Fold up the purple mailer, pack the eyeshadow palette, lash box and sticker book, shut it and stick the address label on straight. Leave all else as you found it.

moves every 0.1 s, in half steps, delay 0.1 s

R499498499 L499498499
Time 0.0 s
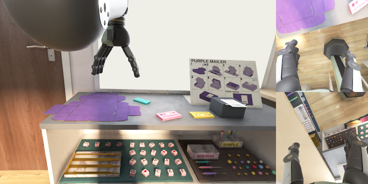C516 R690523345499600500404500526126t500425645i523574647m500574647r477574647e628476281 L481518379500600500597500474126t500576645i523426647m500426647r477426647e478487293

hold
R500494500499500499500
R500490503498502496500
R500486506498504493500
R500484508497504492500
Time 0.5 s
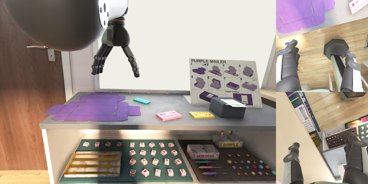C516 R690523345501600499404501527126t500425645i523574647m500574647r477574647e628475281 L481518379500600499597500474126t500576645i523426647m500426647r477426647e478487293

R502480513494506489500
R502476515494508486500
R501474517494508483500
R501472517495510479500e520490502
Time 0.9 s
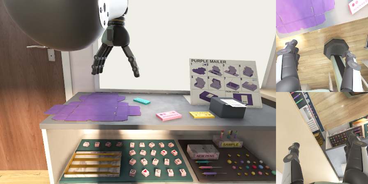C516 R691519348509599495405510531126t500425645i523574647m500574647r477574647e631474280 L481518379500600499597500474126t500576645i523426647m500426647r477426647e478487293

R499472516495512476500e520488502
R498472514493512475500e526486502
R495472514493512472500e530484500
R495474514496514469500e530484498
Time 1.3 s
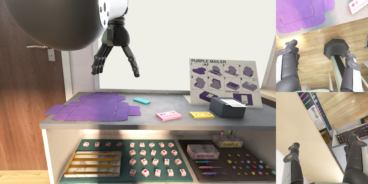C516 R692513352525596488412528537126t500425645i523574647m500574647r477574647e636472280 L481518379500600500597500474126t500576645i523426647m500426647r477426647e478487293

R495476512499512466500e531482496
R493480513502510463500e532480495
R491480519507504460500e535478495
R484482532513492463500e537476493
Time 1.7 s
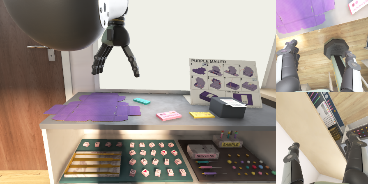C516 R691508355548586483426550544126t500425645i523574647m500574647r477574647e643468278 L481518379500600500597500474126t500576645i523426647m500426647r477426647e478487293

R469484551519476468500e538474492
R447490571522456477500
R415496588521434489500
R380500593518416498500
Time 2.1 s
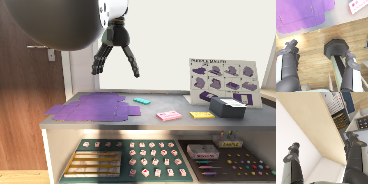C516 R685505367569573503432562539126t500425645i523574647m500574647r477574647e651463276 L481518379500600499597500474126t500576645i523426647m500426647r477426647e478487293

R346506583513406504500e535472486
R326512557507404507500e529476483
R309520529505400510500e529474483
R306528494500404511500e531472488
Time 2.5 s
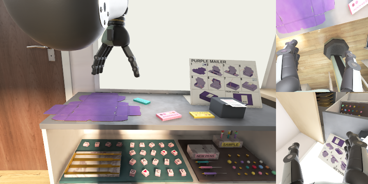C516 R655507385550570551420560495126t500425645i523574647m500574647r477574647e658457273 L481518379500600499597500474126t500576645i523426647m500426647r477426647e478487293

R313536463496410513500e528470493
R332544439491420513500e523470499
R364550423485432510500e519470506
R400552417480446506500e515472514
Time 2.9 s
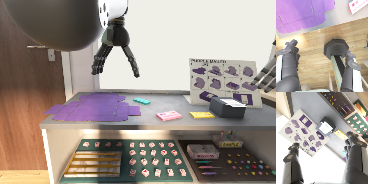C516 R615516379504575566435553445126t500425645i523574647m500574647r477574647e664451271 L481518379500600499597500474126t500576645i523426647m500426647r477426647e478487293

R431554416477456504500e512474519
R458550422476464502500e511474521
R478548427476472499500e508476521
R493540434479478496500e505476521
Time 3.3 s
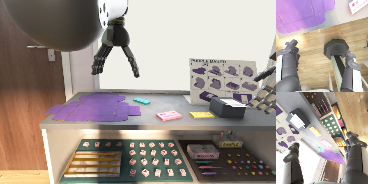C516 R598528361481584551457540419126t500425645i523574647m500574647r477574647e667445274 L481518379500600499597500474126t500576645i523426647m500426647r477426647e478487293

R501536438480482495500e504480520
R505530445480486495500e502482518
R508524453483488495500e502486515
R509516464487490496500e502488513
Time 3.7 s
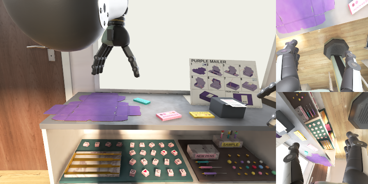C516 R598537347478591535470527409126t500425645i523574647m500574647r477574647e668441278 L481518379500600500597500474126t500576645i523426647m500426647r477426647e478487293

R508514471490494499500e500492508
R505506483493498499500
R501502490
hold
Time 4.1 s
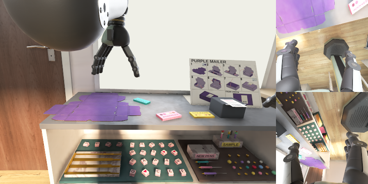C516 R599540341478594526474521406126t500425645i523574647m500574647r477574647e669439279 L481518379500600500597500474126t500576645i523426647m500426647r477426647e478487293

hold
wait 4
R500496497
hold
R499498499
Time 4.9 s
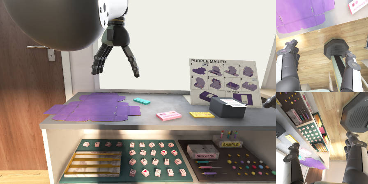C516 R599540341478594526474520405126t500425645i523574647m500574647r477574647e668439279 L481518379500600499597500474126t500576645i523426647m500426647r477426647e478487293

hold
hold
B501503501
B504510505
B508520510
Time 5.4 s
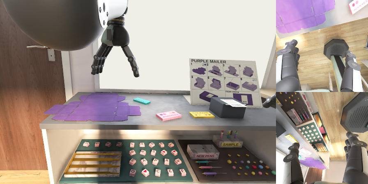C516 R599540341478594526475520405126t500425645i523574647m500574647r477574647e668439279 L480518379500600500597500474126t500576645i523426647m500426647r477426647e478487293

B511530516
B514539520
B517546524
L497500497 B520553527
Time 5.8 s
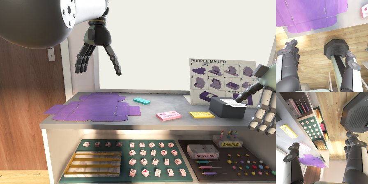C516 R581540353477594525479520404126t500425645i523574647m500574647r477574647e656439293 L461518385500600499598500479126t500576645i523426647m500426647r477426647e465487299

B521558530
B522562532
B523564533
B523564533
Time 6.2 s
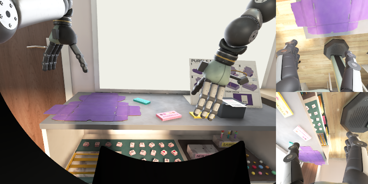C516 R545540375474594522490520403126t500425645i523574647m500574647r477574647e622439324 L422518394500600499599500489126t500576645i523426647m500426647r477426647e432487308

B522562532
B520557529
B519554527
B517546524
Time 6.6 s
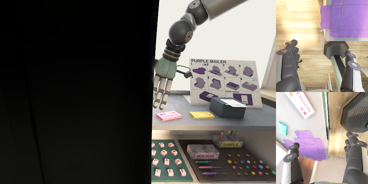C516 R513540389473594520498520402126t500425645i523574647m500574647r477574647e599439342 L389518398500600499600500497126t500576645i523426647m500426647r477426647e410487313

B515538521
B511529515
B508520510
B504510505
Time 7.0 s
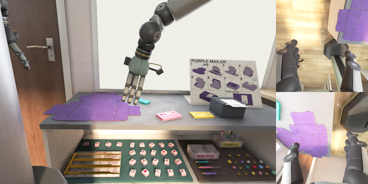C516 R492540397472594518503520402126t500425645i523574647m500574647r477574647e578439357 L367519399501600499600499503126t500576645i523426647m500426647r477426647e392487315

hold
hold
hold
hold
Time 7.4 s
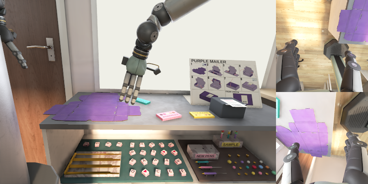C516 R491540397472594519503520402126t500425645i523574647m500574647r477574647e575438359 L366518398500600500600500504126t500576645i523426647m500426647r477426647e389487316

hold
hold
hold
hold
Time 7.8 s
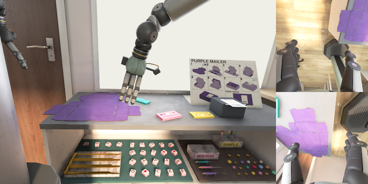C516 R490540398472594518504520402126t500425645i523574647m500574647r477574647e575439359 L366518399500600499600500504126t500576645i523426647m500426647r477426647e389487316

hold
hold
L500498500
L504498507501506501500
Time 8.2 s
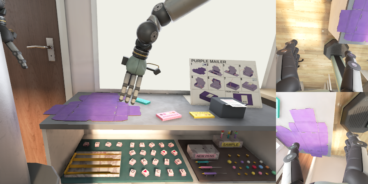C516 R490540397472594518503520402126t500425645i523574647m500574647r477574647e575439359 L366518399500600499600500504126t500576645i523426647m500426647r477426647e389487316

L511498518503516503500
L521498530504524504500
L533494544507534507500
L543492557510544510500
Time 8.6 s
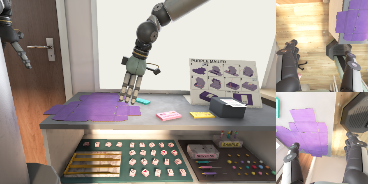C516 R490540397472594518503520402126t500425645i523574647m500574647r477574647e575439359 L369518404498600502599503490126t500576645i523426647m500426647r477426647e389487318

L553490566512554511500
L566488576513562512500e499490540
L578486581513570515500e497488544
L589484586515580519500e502486548
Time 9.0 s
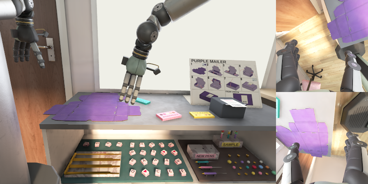C516 R490540397472594518503520402126t500425645i523574647m500574647r477574647e575439359 L382516420492599513586514450126t500576645i523426647m500426647r477426647e389485325

L602480587518586522500e505484551
L616478587518594525500e505482554
L624480578517598529500
L634482570518604533500
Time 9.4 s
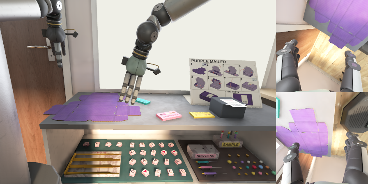C516 R490540397472594518503520402126t500425645i523574647m500574647r477574647e575439359 L406512439488594531533533411126t500576645i523426647m500426647r477426647e389482336

L638488558517606538500
L643494546516612542500
L637504532514612546500e505468554
L627516517514612549500e503468549
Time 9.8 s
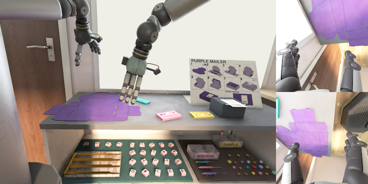C516 R491540397472594518503520402126t500425645i523574647m500574647r477574647e575439359 L436510452493587549449539423126t500576645i523426647m500426647r477426647e390476348

L613528502512612552500e502464551
L597540492509610555500e502460551
L582552486508610556500
L562560481505606554500
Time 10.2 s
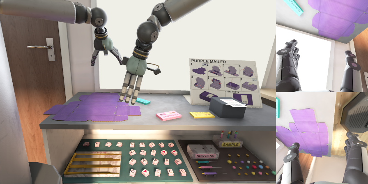C516 R491540397472594518503520402126t500425645i523574647m500574647r477574647e575438359 L462520452505582558400504503126t500576645i523426647m500426647r477426647e390465362

L543562474500602550500e504452548
L524564471494600544500e505446551
L500562470489592539500e506442549
L479554470483580533500e510442545
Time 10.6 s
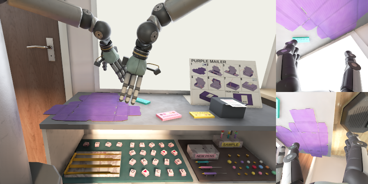C516 R491540397472594518503520402126t500425645i523574647m500574647r477574647e575439359 L468532447514585550425476562126t500576645i523426647m500426647r477426647e390457370

L459542470478568529500e511442541
L444530472475556523500e510444536
L433518475474546522500e510446531
L427506481475534521500e514452526
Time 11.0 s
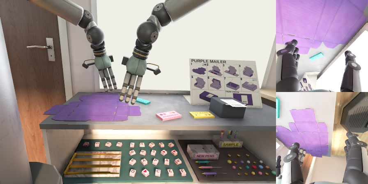C516 R491540397472594518503520402126t500425645i523574647m500574647r477574647e575439359 L459541441515595529469477592126t500576645i523426647m500426647r477426647e391445378

L427496484475526518500e516456523
L430490487478520515500e515460519
L433484490479516513500e515468514
L442482492483512512500e515474511
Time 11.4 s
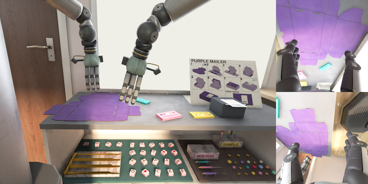C516 R491540397472594518503520402126t500425645i523574647m500574647r477574647e575438359 L442540438505600508491492599126t500576645i523426647m500426647r477426647e392434384

L452482493486508509500e513476509
L464484494490504507500e513482507
L474488495493502504500e512488505
L486492495
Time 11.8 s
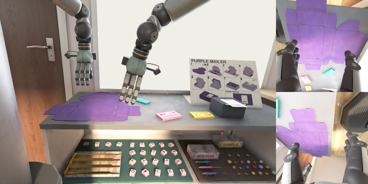C516 R491540397472594518503520402126t500425645i523574647m500574647r477574647e575439359 L434538437500600501495499600126t500576645i523426647m500426647r477426647e393431385

hold
hold
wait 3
L497498494
hold
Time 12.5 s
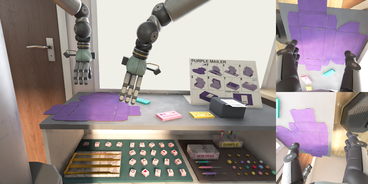C516 R491540397472594518503520402126t500425645i523574647m500574647r477574647e575439359 L433537437500600500496500600126t500576645i523426647m500426647r477426647e393430386

hold
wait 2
L497496497
hold
R499496499e500506503 Le503506503
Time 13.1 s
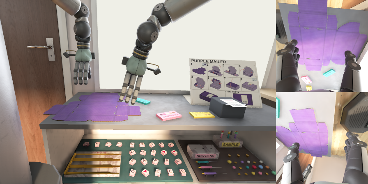C516 R491540397472594518503520402126t500425645i523574647m500574647r477574647e575439359 L433537437500600500496500600126t500576645i523426647m500426647r477426647e392430386

Re502510504 Le500508503
Re502512504 Le497510503
Re502512504 Le496510504
Re504514504 Le496512504
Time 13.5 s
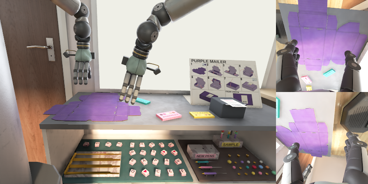C516 R491540398472594518503520402126t500425645i523574647m500574647r477574647e576441359 L433537437500600500496500600126t500576645i523426647m500426647r477426647e390431386

Re504516504 Le496514504
Re503518506 Le494516503
Re503520506 L497496497e493516504
Re503522506 Le493518504
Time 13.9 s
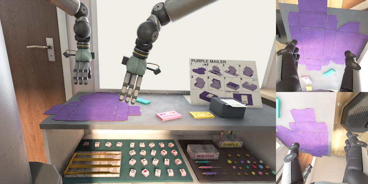C516 R491539398471594519503520402126t500425645i523574647m500574647r477574647e577444359 L433537437500600500496500600126t500576645i523426647m500426647r477426647e387434387

Re503522506 Le496518504
Re503522506 Le496518504
Re503522506 Le496518504
Re502522507 Le497520503
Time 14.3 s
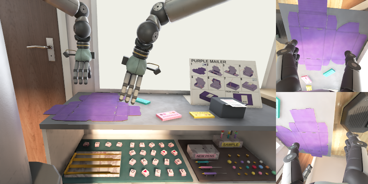C516 R491539398471594519503520402126t500425645i523574647m500574647r477574647e579449360 L433537437500600500496500600126t500576645i523426647m500426647r477426647e385438388

Re502520507 Le497518503
Re502520507 Le499518504
Re502522507 Le499518504
Re502522507 Le497520503
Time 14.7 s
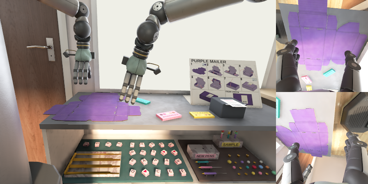C516 R490539397471594518503520402126t500425645i523574647m500574647r477574647e579452360 L433537437500600500496500600126t500576645i523426647m500426647r477426647e383441388

R500498497e500522508 Le500520503
Re500522508 Le500522503
Re500524508 Le500522503
Re499524507 Le500522503
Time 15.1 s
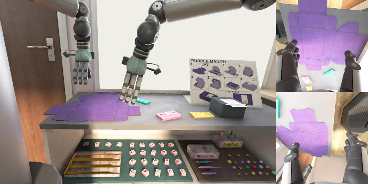C516 R491539397471594518503520402126t500425645i523574647m500574647r477574647e580457361 L433537437500600500496500600126t500576645i523426647m500426647r477426647e382445389

Re499524507 Le501520501
R499500499e497524509 Le501520501
Re497522509 Le503516503
Re497522509 Le504510501
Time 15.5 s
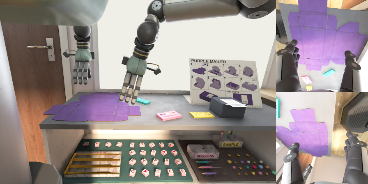C516 R491539398471594518503520402126t500425645i523574647m500574647r477574647e580462362 L433537437500600500496500600126t500576645i523426647m500426647r477426647e380449389

Re499522507 Le504508501
Re497520506 L497500497e504508501
Re497516506 Le506506500
R497500497
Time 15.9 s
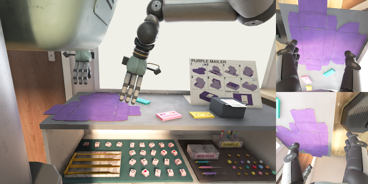C516 R491539397471594518503520402126t500425645i523574647m500574647r477574647e581467363 L433537437500600500496500600126t500576645i523426647m500426647r477426647e380451389

Re497512506 Le506504503
hold
Re497510503 Le507506501
Re497506503 Le507502501
